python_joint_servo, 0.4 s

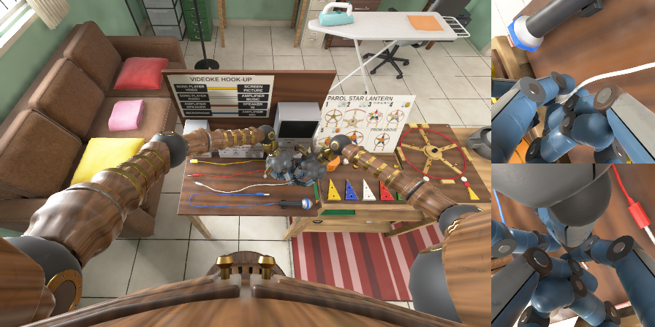R joints 72 52 -112 92 76 -66 103, 544 -244 79, -10 44 -89, 18 -88 -45, 0, tips 0 20 148, 9 1 175, 0 -24 108, -9 1 175. L joints 4 54 -99 58 102 -57 -31, 539 -211 68, -38 -45 -81, -35 88 -32, 0, tips 0 -21 147, 11 0 180, 0 24 108, -11 0 181. Torso joints 582. Base. Head 0 60. Camera 104 -3 1009, 49 0 -87, 0 -100 0
right.servo_j([1.255, 0.907, -1.950, 1.606, 1.332, -1.160, 1.790])
right.gripper.move(0.000)
right.move_thumb(0.000, 0.020, 0.148)
right.move_index(0.009, 0.001, 0.175)
right.move_middle(0.000, -0.024, 0.108)
right.move_ring(-0.009, 0.001, 0.175)
left.servo_j([0.073, 0.942, -1.724, 1.005, 1.774, -0.991, -0.541])
left.gripper.move(0.000)
left.move_thumb(0.000, -0.021, 0.147)
left.move_index(0.011, 0.000, 0.180)
left.move_middle(0.000, 0.024, 0.108)
left.move_ring(-0.011, 0.000, 0.181)
torso.move(0.582)
base.move(0.000, 0.000, 0.000)
head.move(0.000, 1.050)

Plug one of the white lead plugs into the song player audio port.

right.servo_j([1.255, 0.906, -1.950, 1.606, 1.333, -1.159, 1.789])
right.move_thumb(0.000, 0.028, 0.136)
right.move_index(0.017, 0.001, 0.176)
right.move_middle(0.000, -0.026, 0.113)
right.move_ring(-0.017, 0.001, 0.176)
left.move_thumb(0.000, -0.028, 0.137)
left.move_index(0.002, -0.001, 0.175)
left.move_middle(0.000, 0.026, 0.113)
left.move_ring(0.000, -0.002, 0.175)
head.move(0.003, 1.050)
